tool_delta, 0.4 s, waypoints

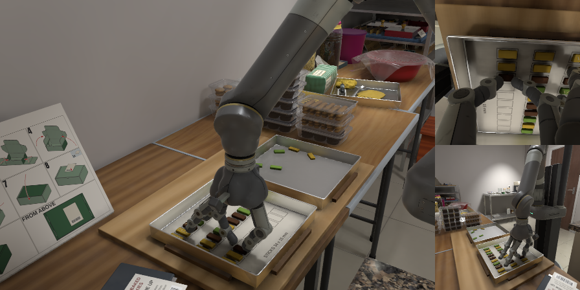R 44 561 716, 1 100 -1, -81 2 58, 13, tips 0 -20 176, 30 111 167, 0 17 177, -30 110 169. Camera 608, 0 43 90, 100 1 0

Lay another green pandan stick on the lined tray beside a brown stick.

R445516452500500498513t500494500i500514490m500506501r500510492
